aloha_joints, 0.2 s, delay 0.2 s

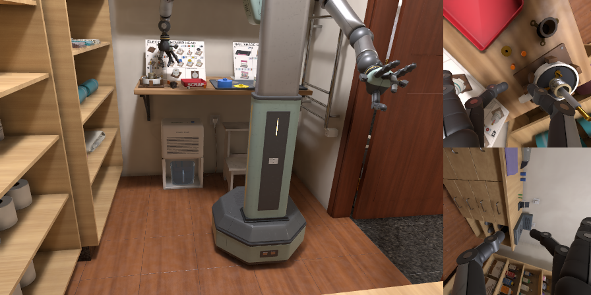R joints -42 24 -126 63 -4 -14 -58, -693 -150 1046, -92 25 -30, -32 -6 95, 44, tips 0 -31 145, 23 102 129, 0 30 147, -23 102 129. L joints 81 56 -102 58 -71 6 55, 549 542 987, -1 -1 -100, -79 62 0, 33, tips 0 27 145, 23 -103 129, 0 -23 147, -23 -102 129. Torso joints 915. Base. Camera -1508 470 1220, 92 -14 -37, -14 -99 4
[1.411, 0.986, -1.786, 1.013, -1.233, 0.112, 0.958, 0.26, 0.000, 0.027, 0.145, 0.023, -0.103, 0.129, 0.000, -0.023, 0.147, -0.023, -0.102, 0.129, -0.728, 0.425, -2.192, 1.101, -0.066, -0.245, -1.017, 0.35, 0.000, -0.031, 0.145, 0.023, 0.102, 0.129, 0.000, 0.030, 0.147, -0.023, 0.102, 0.129, 0.915, 0.000, 0.000, 0.000]

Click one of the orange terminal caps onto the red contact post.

[1.266, 0.873, -1.770, 0.853, -1.113, 0.136, 1.332, 0.19, 0.000, 0.021, 0.144, 0.023, -0.102, 0.130, 0.000, -0.017, 0.145, -0.023, -0.102, 0.128, -0.728, 0.425, -2.192, 1.104, -0.066, -0.247, -1.017, 0.35, 0.000, -0.032, 0.145, 0.023, 0.102, 0.130, 0.000, 0.030, 0.146, -0.023, 0.102, 0.130, 0.914, 0.000, 0.000, 0.000]
